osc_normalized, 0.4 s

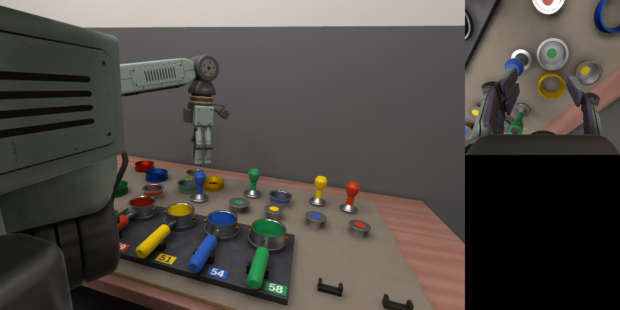R 733 73 128, -3 1 -100, 77 64 -1, 74. Base. Camera 78 -225 336, 92 27 -27, 30 -95 6

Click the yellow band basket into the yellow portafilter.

[0.475, 0.273, -0.161, -0.027, -0.017, -0.414, -0.23, 0.000, 0.000, 0.000]
